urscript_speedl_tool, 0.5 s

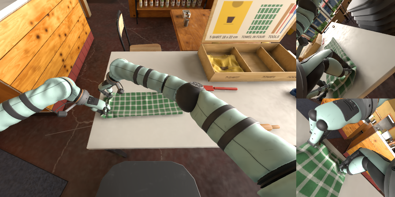R -206 491 326, 0 100 0, -100 0 0, 0, tips 11 34 105, 19 36 103, 3 42 107. L -209 490 224, 0 100 -1, -100 0 0, 0, tips 11 -31 105, 15 -40 104, 4 -43 105. Base. Head 0 46. Camera 1281, 0 85 53, 100 0 0

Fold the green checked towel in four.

speedl(in_tool([-0.001, 0.013, 0.019, 0.00, 0.00, 0.00]), a=5) # right
rq_move(255) # right
set_thumb([0.000, 0.000, 0.000]) # right
set_index([0.000, 0.000, 0.000]) # right
set_middle([0.000, 0.000, 0.000]) # right
speedl(in_tool([0.001, 0.016, 0.019, 0.00, 0.00, 0.00]), a=5) # left
rq_move(254) # left
set_thumb([0.000, 0.000, 0.000]) # left
set_index([0.000, 0.000, 0.000]) # left
set_middle([0.000, 0.000, 0.000]) # left
set_base([0.000, 0.000, 0.000])
set_head([0.00, 0.00])
